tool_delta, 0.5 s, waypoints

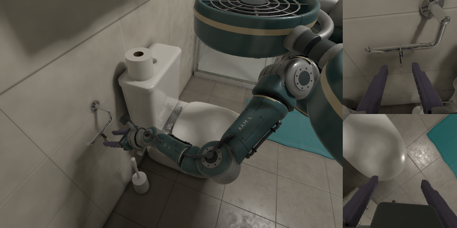R 394 392 705, 0 100 0, 93 0 38, 80. L -238 578 408, -79 50 35, 40 0 92, 44. Camera 1277, -1 74 68, 100 1 0

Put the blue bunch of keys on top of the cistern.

R501500500500500500500 L504503557500500500478
